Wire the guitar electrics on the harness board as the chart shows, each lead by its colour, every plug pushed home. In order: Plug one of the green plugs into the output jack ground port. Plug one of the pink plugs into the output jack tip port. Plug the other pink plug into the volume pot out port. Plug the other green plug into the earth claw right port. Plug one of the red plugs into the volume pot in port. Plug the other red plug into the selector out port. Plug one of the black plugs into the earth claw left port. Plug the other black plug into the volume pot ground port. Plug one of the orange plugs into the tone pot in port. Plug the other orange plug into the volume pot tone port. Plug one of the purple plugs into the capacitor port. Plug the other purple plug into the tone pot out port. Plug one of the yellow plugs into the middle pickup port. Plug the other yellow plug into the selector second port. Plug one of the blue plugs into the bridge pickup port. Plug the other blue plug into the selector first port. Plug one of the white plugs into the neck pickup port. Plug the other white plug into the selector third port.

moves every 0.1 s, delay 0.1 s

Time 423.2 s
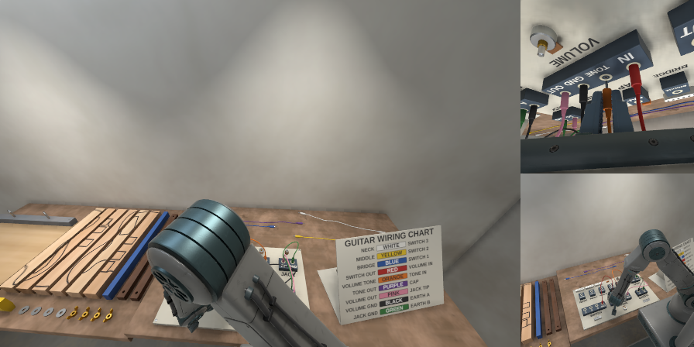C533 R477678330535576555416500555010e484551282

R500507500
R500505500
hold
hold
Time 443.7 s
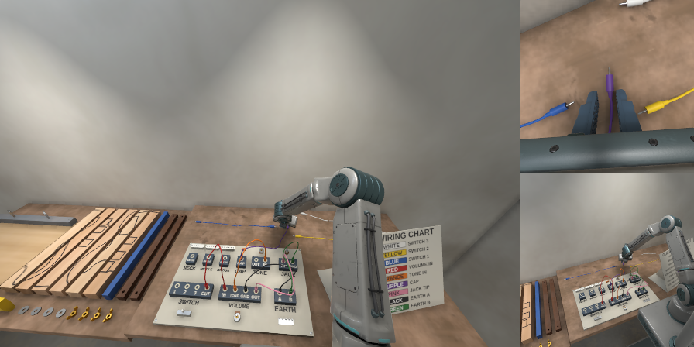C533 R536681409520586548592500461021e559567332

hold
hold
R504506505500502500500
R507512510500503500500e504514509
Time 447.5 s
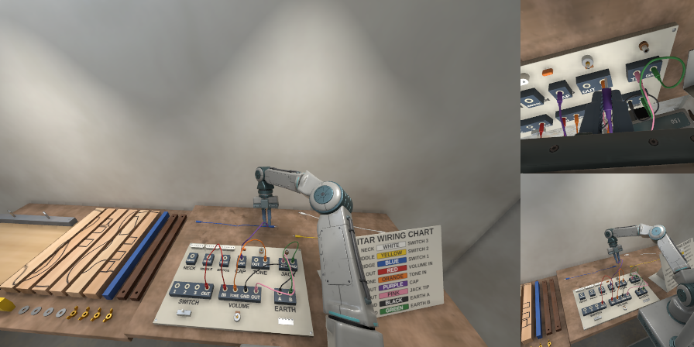C533 R508658385506584446598485487010e553587345

R478518486482498507500
R482522486482499507500
R488525484482499507500
R493525481483499507500
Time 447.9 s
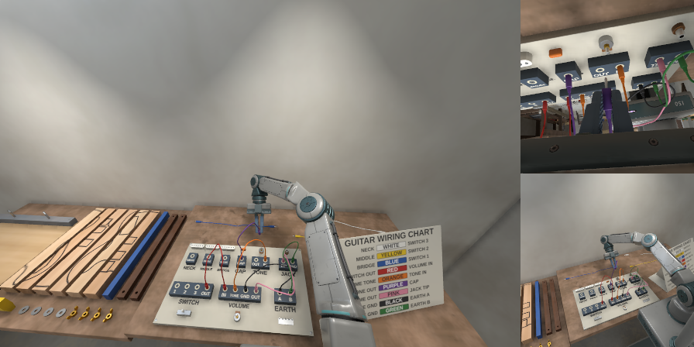C533 R499665380500568427599492493010e546602350

R495522472485500507500
R496519465488500506500
R496514462
R497509465498500501500
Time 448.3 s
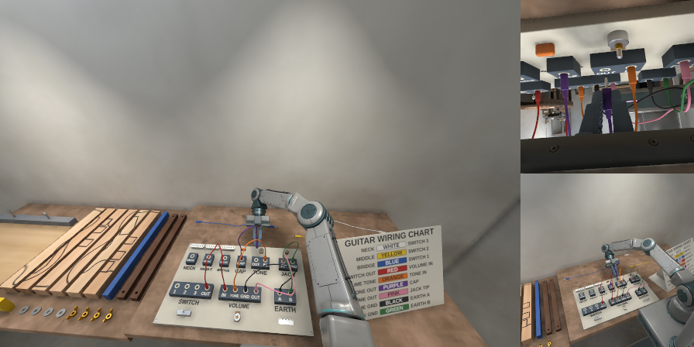C533 R497674368496552415600499495010e548612352

R498504478
hold
R500500500
hold
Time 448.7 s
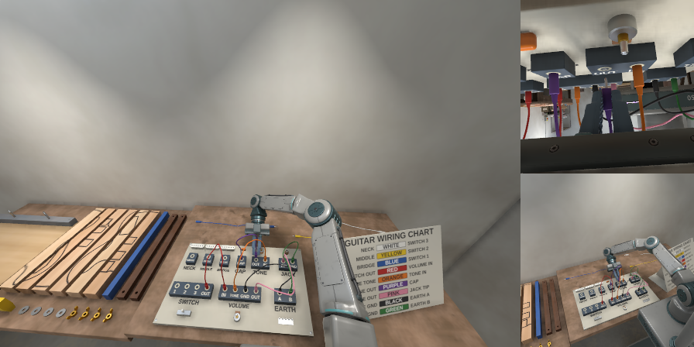C533 R497676361495552415600500494010e553609351

hold
hold
hold
hold
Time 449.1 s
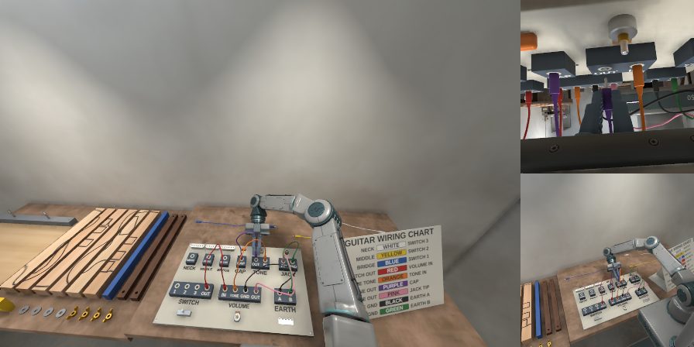C533 R497675361495552415600500494010e553609351

R500502500500500501500
R500504500
R500507501
R500508501
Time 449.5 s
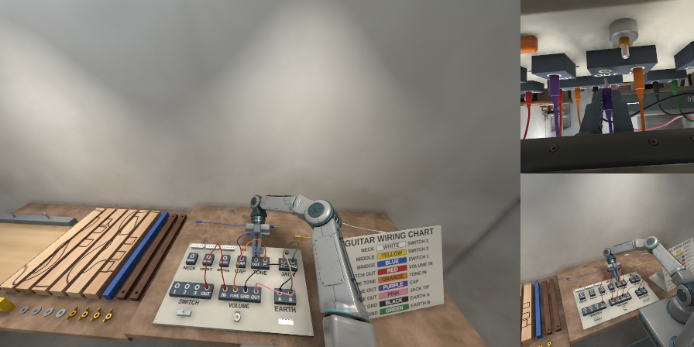C533 R497677361495552415600500494010e553610351

R500508500
R500508499e502509501
R500509499e501508501
R500511499e500508501
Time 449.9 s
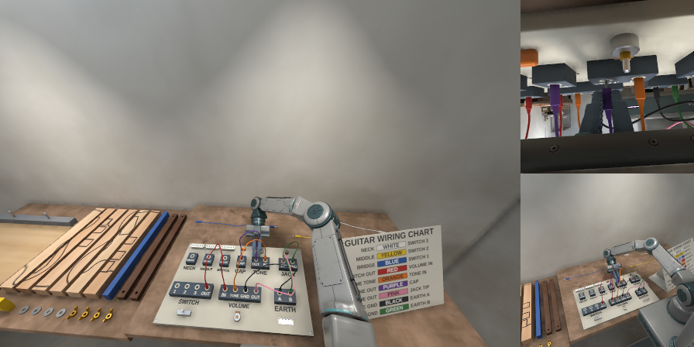C533 R497679361495552415600500494010e553612351

R500512498
R500514497
R500512497
R500510497
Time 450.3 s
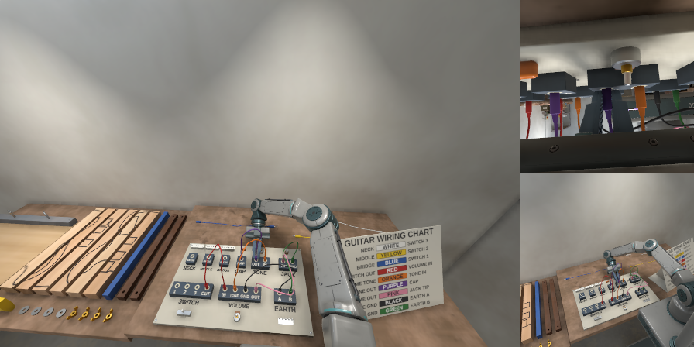C533 R496682361495551414600501494010e553615352

hold
R500510497
hold
R500507498
R500502500501500500500
R500500500500500500511
hold
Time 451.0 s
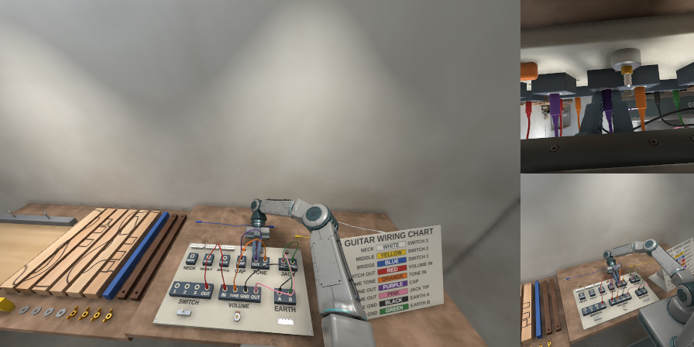C533 R497682361495551414600500495010e552615352

R500499500
hold
R501495508
R502487522500501500500
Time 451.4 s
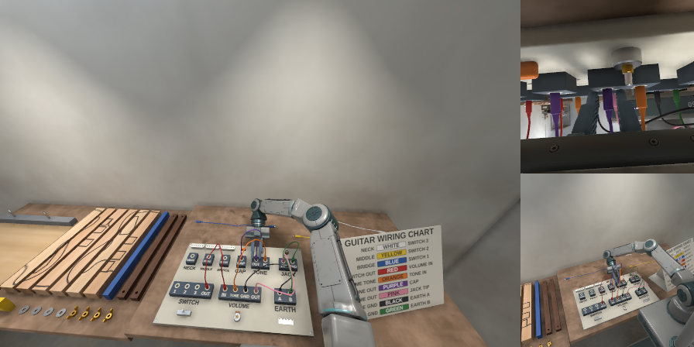C533 R497682361495551414600500495021e553615352

R503482529500505499500
R503484525499511496500
R503488517498516494500
R503492511498518492500
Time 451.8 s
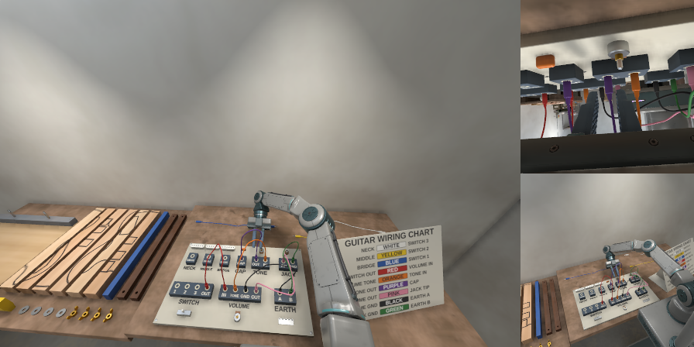C533 R498676371488550414599497485021e550616352

R502494507499518491500
R501495505499518490500
R502495505499518490500
R502496504498518490500
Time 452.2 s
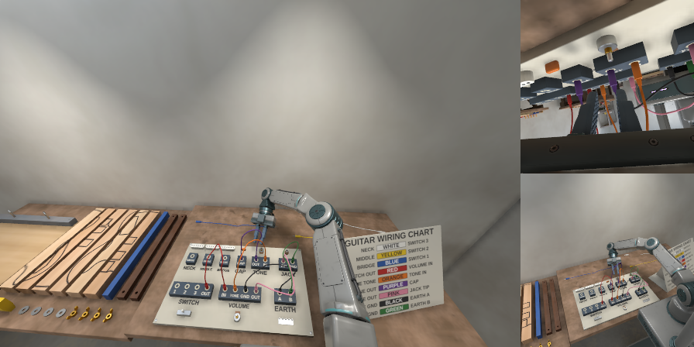C533 R498673374473551418591485461021e555612351

R502496504498517490500
R502497504498517490500
R502496505498517490500
R502495505498517490500
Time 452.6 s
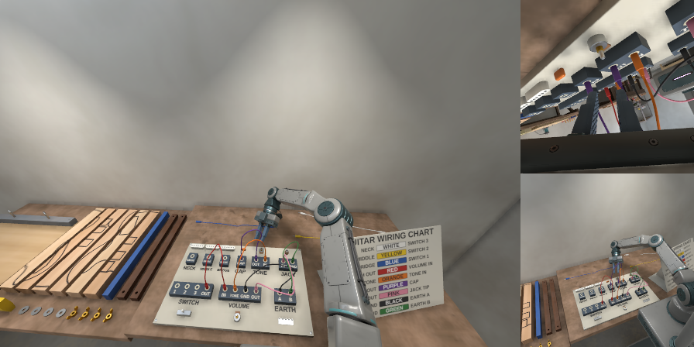C533 R499672375462554425576471441021e561607349

R503495505497517489500
R503495505497517489500
R504494505497517489500
R504493505497516490500
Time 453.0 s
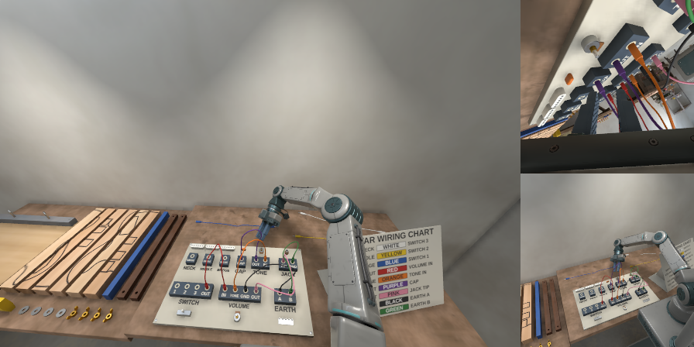C533 R500670377453558433555459427021e565600347

R504493505496516490500
R504493505496516489500
R504493504495517489500
R505492504495517490500
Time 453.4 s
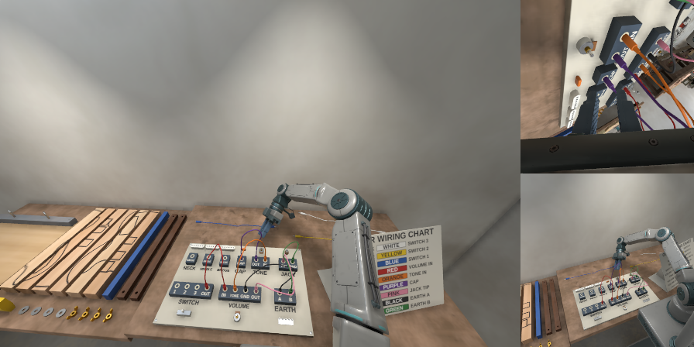C533 R502667379448562441530449420021e568593344

R506492504495516490500
R507491504495516490500
R506490504495516489500
R507490503494516490500
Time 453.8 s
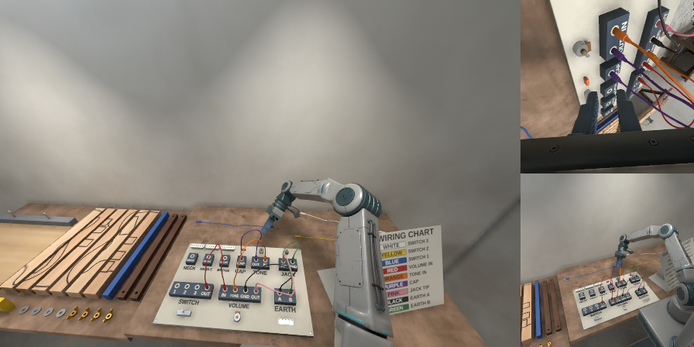C533 R504663381444566449503441420021e569585340

R508490503494516490500
R510491503493516490500
R511489503493516490500
R513489503492516490500
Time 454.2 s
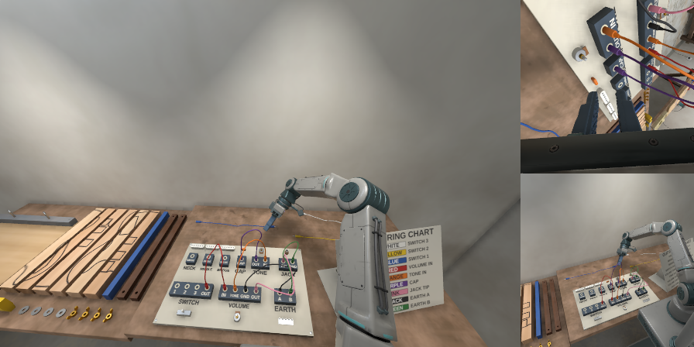C533 R507660382443570456477435427021e569578336

R516490504492515490500
R519490506491514490500
R523491507490514491500
R528492508488513491500
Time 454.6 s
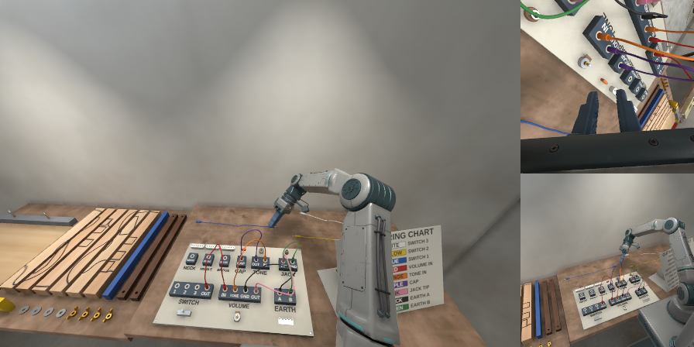C533 R514655384444573460454432443021e568572333

R532495508487512491500
R534498510486512492500
R534501509485512493500
R532503509486513494500
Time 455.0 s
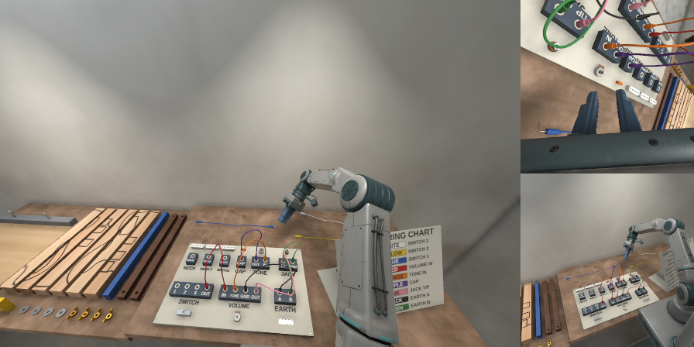C533 R527654388445571456437430465021e569574334

R528504507487514494500
R523504506488515494500
R520504505489515494500
R518504505490516494500
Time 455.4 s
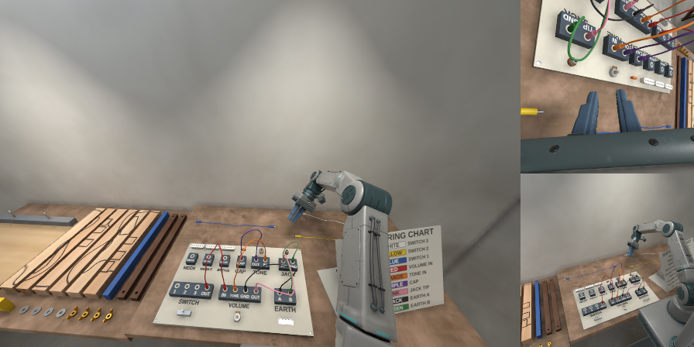C533 R537655391442568455427432491021e571580337

R517505504490516494500
R515506504490517495500
R513507504491517495500
R512507503491517495500
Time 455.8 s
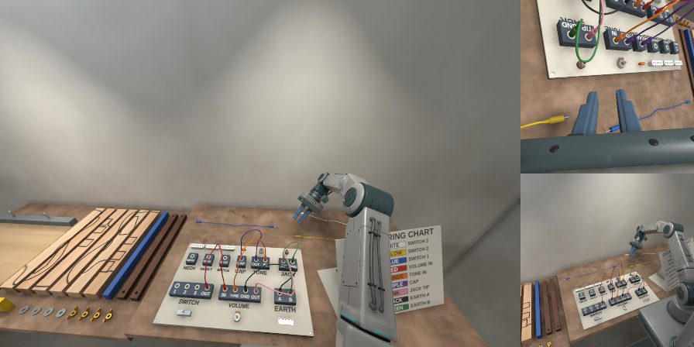C533 R544657393438567459423439518021e574582337

R511506502492517495500
R510506503492518496500
R510506503492518496500
R509507502492518496500
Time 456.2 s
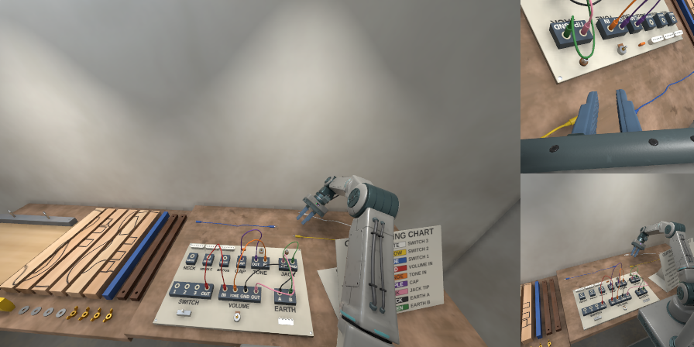C533 R548660394433566467427447543021e576581336

R508507502493518496500
R507507502493518496500
R507507502493519496500
R507507502493519496500
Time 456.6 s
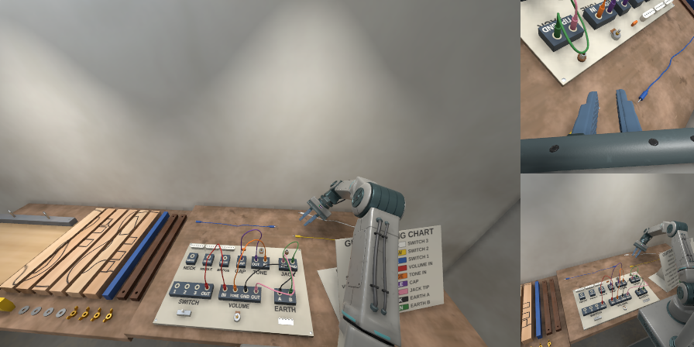C533 R551663395430567478438457565021e578579334

R507508502492518497500
R507508502492518498500
R507510502491518499500
R507510501491518500500
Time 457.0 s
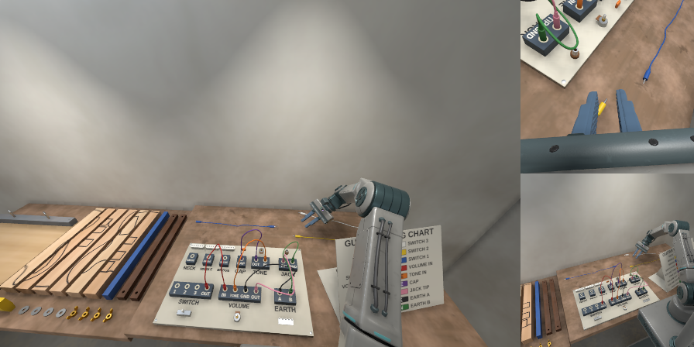C533 R554666395428568489456467583021e579577332

R506511501490517500500
R506512502490517501500
R506512502490517501500
R506512501489517502500
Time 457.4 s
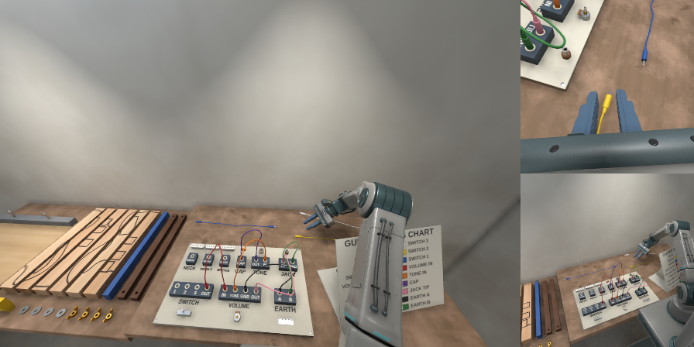C533 R557670396426567497477479595021e580578331

R505512501489517502500
R505513501489517503500
R506515502491514502500
R507519502493510502500
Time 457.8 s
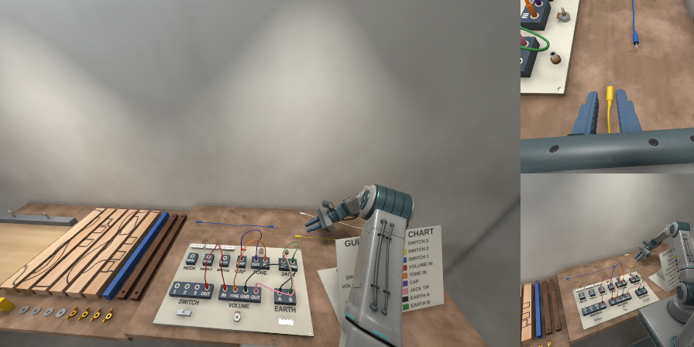C533 R559675397424564504501494600021e582580332

R506517502495506501500
hold
R501501500500501500500
R500500499
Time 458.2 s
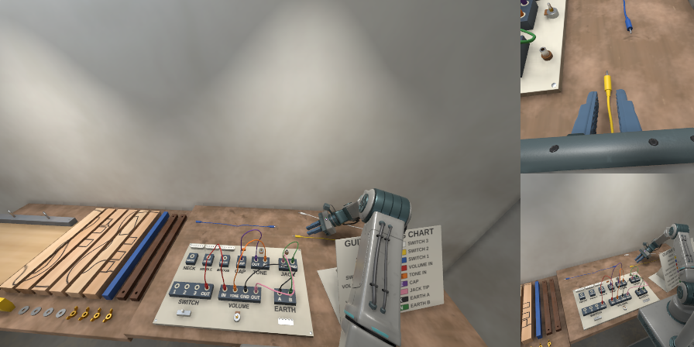C533 R561681397423564506508500600021e583584333

hold
hold
hold
R490505501
R481510502
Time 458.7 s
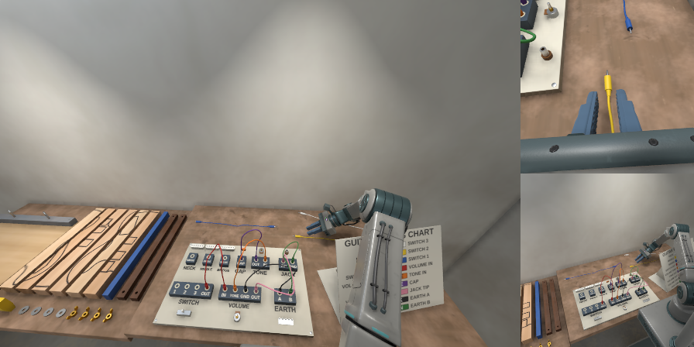C533 R561681397423564507509500600021e584584333

R475515503
R477517503
R482519501
R489519501
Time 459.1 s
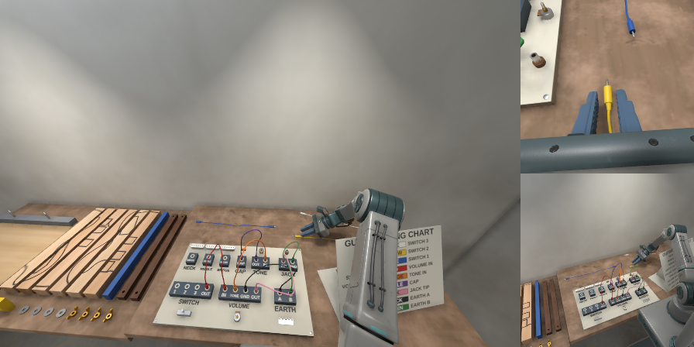C533 R553686398423564507508500600021e581586336

R496514500
R499507500
hold
hold
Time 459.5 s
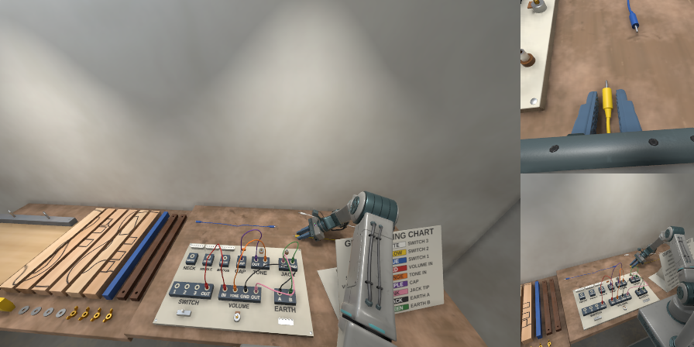C533 R549692398423564507508500600021e581589337

R500500500500500500479
hold
hold
hold
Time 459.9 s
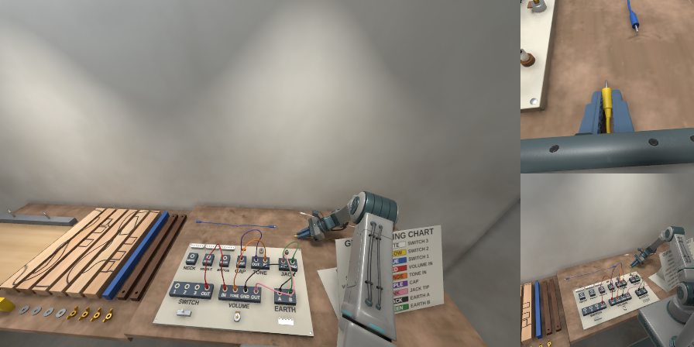C533 R549692398423564507508500600010e581590337

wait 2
R490486503502500498500
R479473506504499495500
R464468509507498491500
R455475511509498488500
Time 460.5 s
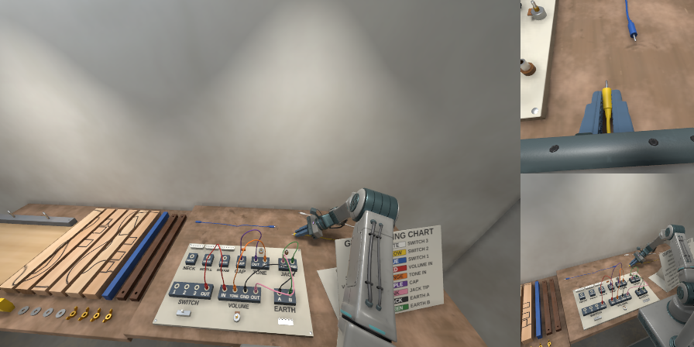C533 R546687399425565508508497600010e577584336

R449483514510498487500
R446489514510497486500
R445493514509497486500
R445494514509497486500
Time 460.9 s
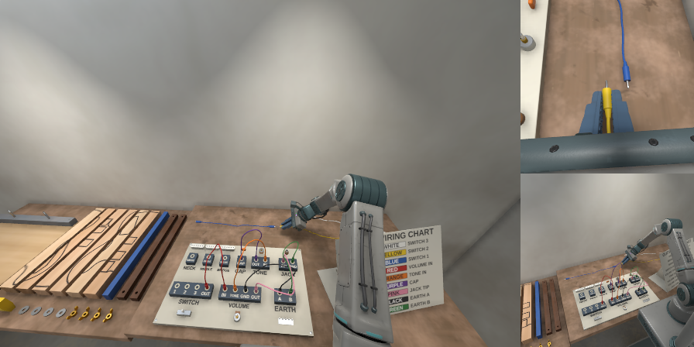C533 R526679404437576515503483598010e563572335

R446495514509497486500
R446495514509496485500
R445494514508496485500
R445494514507496485500
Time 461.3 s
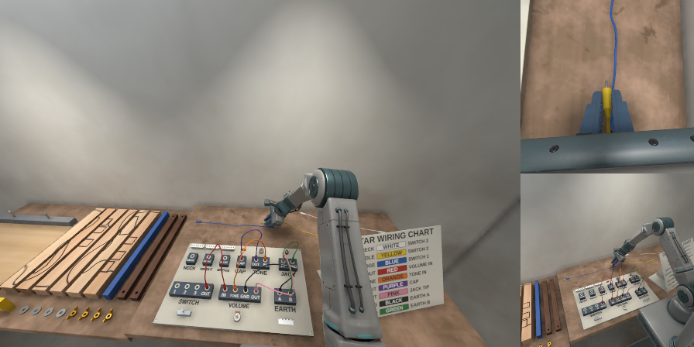C533 R504677410452585522494471596010e543567334

R445495514507496485500
R446495514507496485500
R446495514507496485500
R445495514506496485500
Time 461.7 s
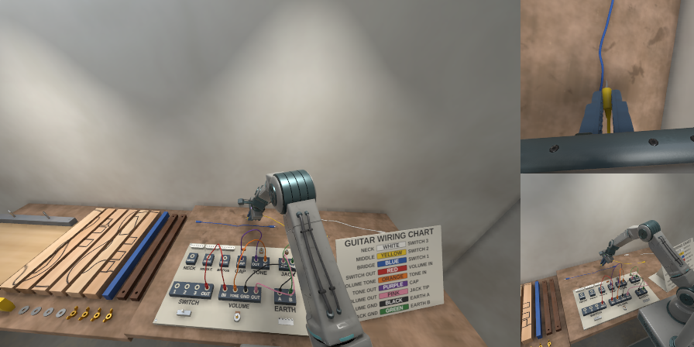C533 R482675415468590528482465592010e517568331

R444495511505495485500
R444495507505495484500
R447494494505495484500
R451495481505496484500
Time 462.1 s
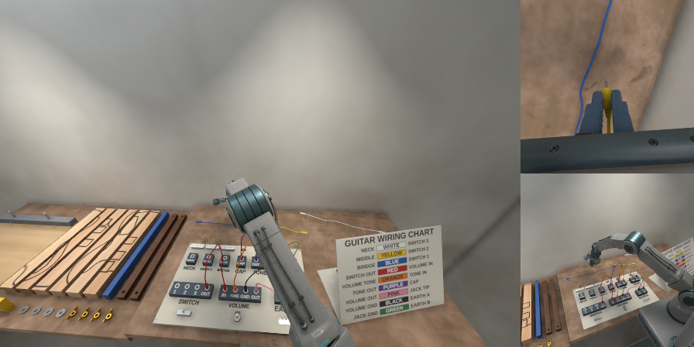C533 R461673419486593533468464588010e492578326

R461495466504496484500
R470496455503495484500
R478495448502495484500
R482496445502496484500
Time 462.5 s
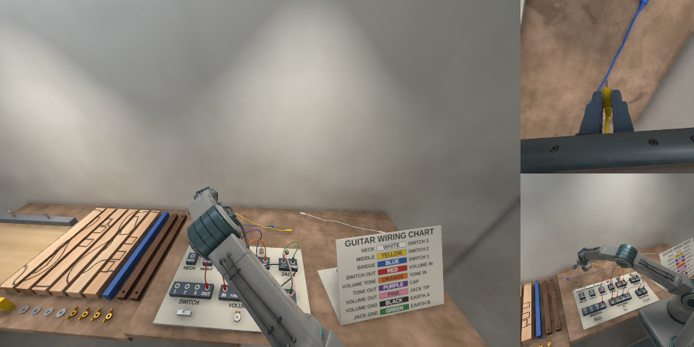C533 R444672407504592539455467583010e475582311

R484497444501496483500
R484498444501496483500
R484498444500496483500
R484498444500496483500
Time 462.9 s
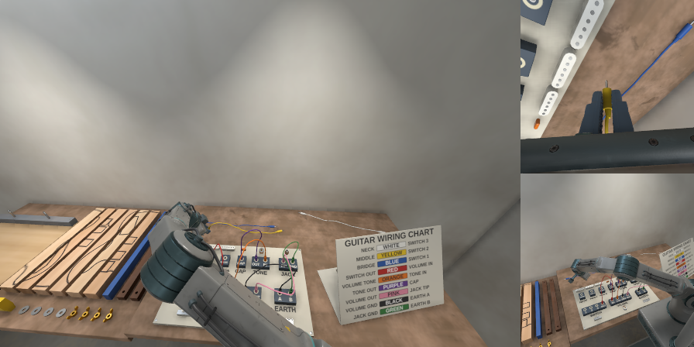C533 R437670385522588542444477579010e463581292

R485500444499496482500
R489503447499497482500
R503510462498498484500
R520516482498498487500
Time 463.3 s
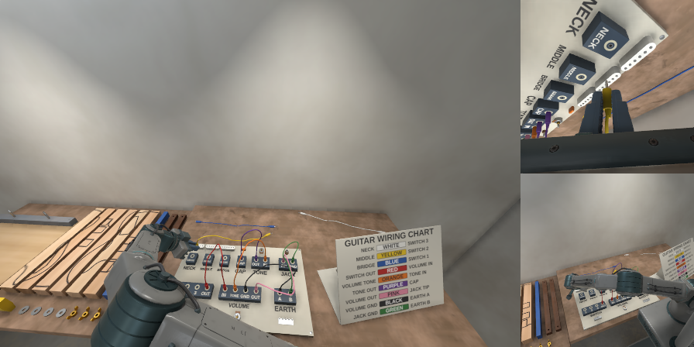C533 R431670363540581543436491576010e456585275

R532516505
R531512517
R520506515500500500500
hold
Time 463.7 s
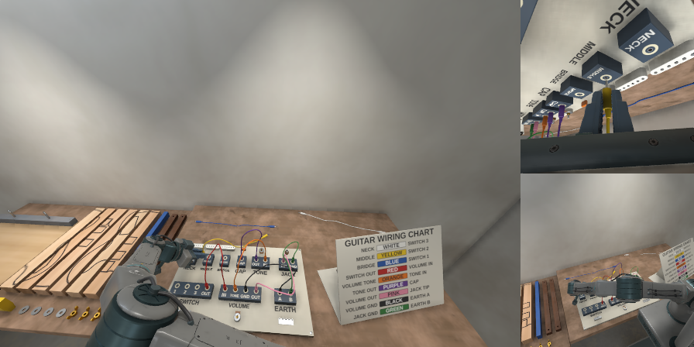C533 R441676361548576543434500575010e454587274

R500500500
hold
hold
hold
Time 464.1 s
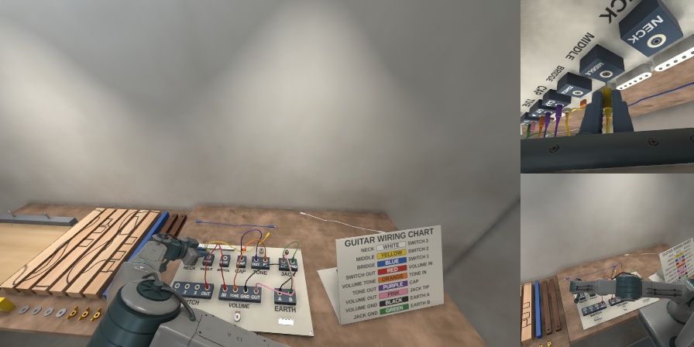C533 R443677363549576543434500575010e455587274

hold
hold
R500501500500500499500
R500503500
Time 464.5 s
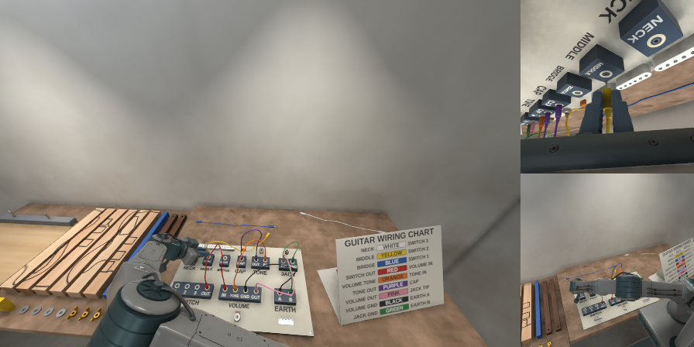C533 R443677363549576543434500575010e455587274

R500505500499500499500
R500506500
R500507500
R500508500
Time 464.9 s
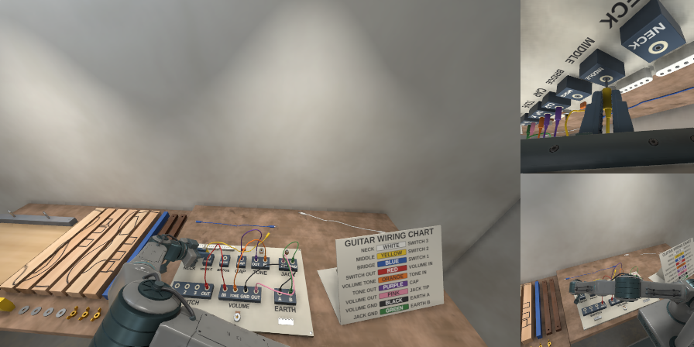C533 R443679363549576542434502575010e454589275

R500509500
R501511500
R502513501
R503514502
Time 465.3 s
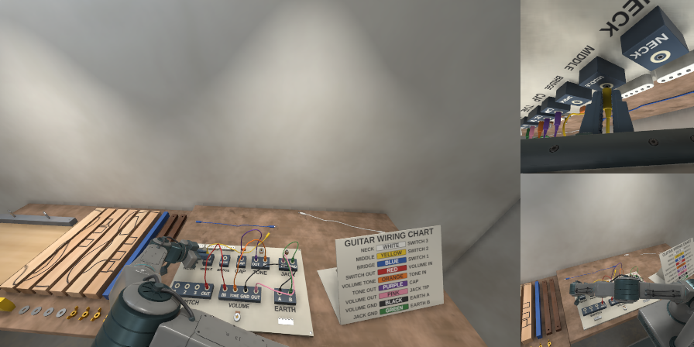C533 R442681363550576543434502575010e453591276

R503514502
hold
R502509502499500501500
hold
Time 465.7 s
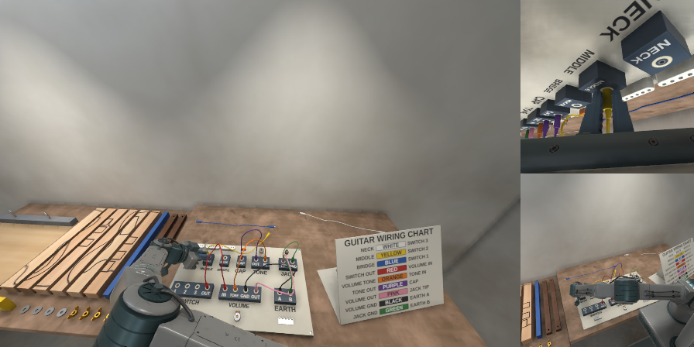C533 R442683364550575543433501575010e453592276

R503509502
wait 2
R501504501499500500500
R500500500500500500511
R500499500
hold
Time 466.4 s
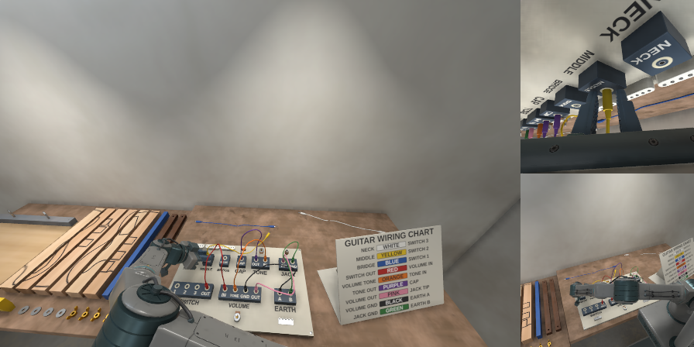C533 R443683363550575543433501575021e453592275

hold
R498497499
R491486493
R484474486500499499500
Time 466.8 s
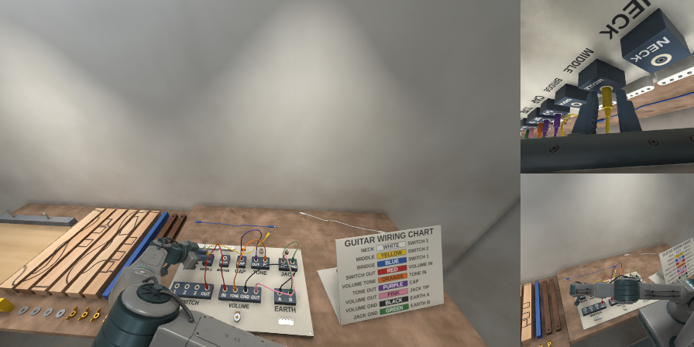C533 R442682363550575543433501575021e453591275

R484466484498496498500
R489466488495493495500
R496470495492489493500
R501476500490486491500
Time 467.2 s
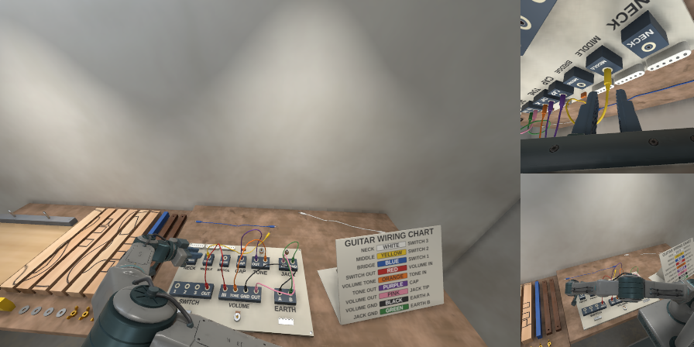C533 R437669358550575543429507570021e455585271

R507479504489485491500
R511481507489485491500
R515484511489486491500
R516487513489485490500
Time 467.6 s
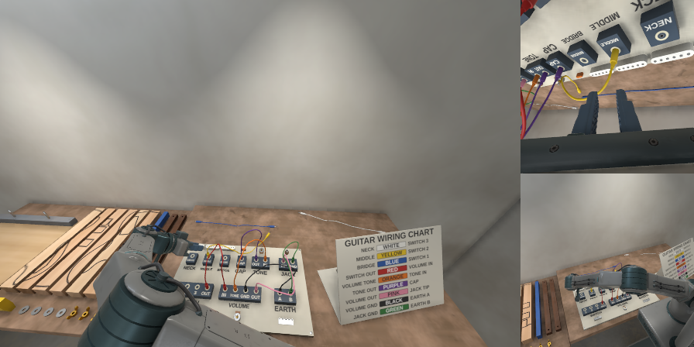C533 R439660360550575543418526551021e459578273

R518489515490485490500
R518489515490485491500
R519491516489485491500
R519493517489485491500
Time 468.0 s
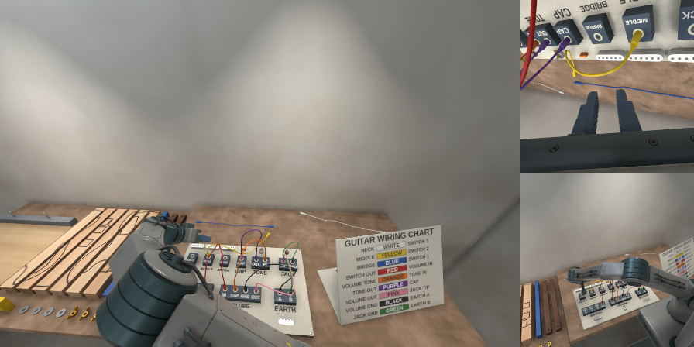C533 R446656365551575542414543528021e463572278

R520495518489485491500
R520495518489485491500
R521496519489485491500
R521498519489485491500
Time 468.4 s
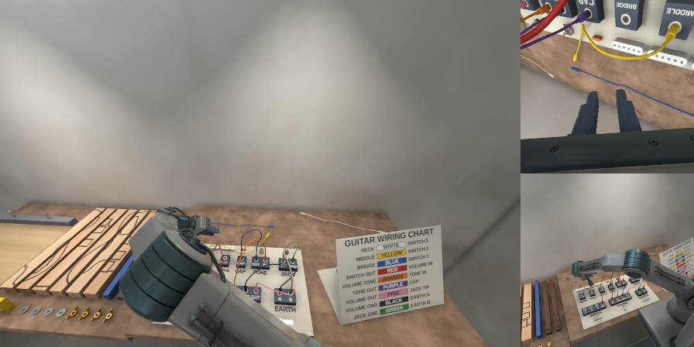C533 R454654373552575542417556502021e468569284

R521499519489485491500
R520500519489485491500
R520500519489485491500
R520502519489486491500
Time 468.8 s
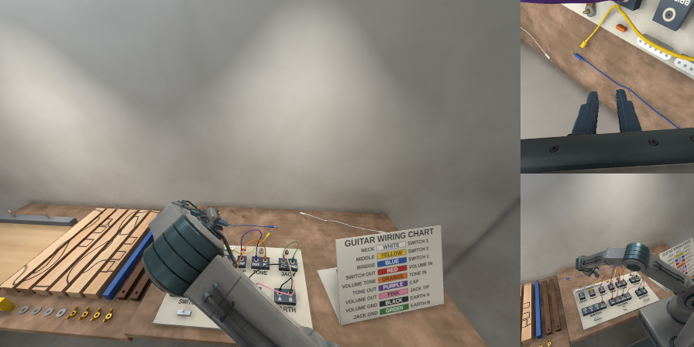C533 R462653380552575541427564476021e472567291

R521502519489485491500
R521502519489485491500
R521501519489485492500
R520502518489485492500
